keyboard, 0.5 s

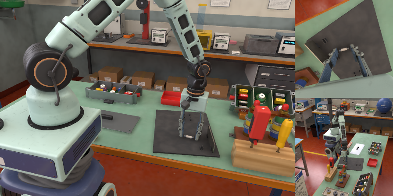R 187 521 728, 0 100 0, -94 0 34, 50. Base. Camera 555, 1 45 89, 100 -3 0

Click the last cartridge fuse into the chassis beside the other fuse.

> w1 x22
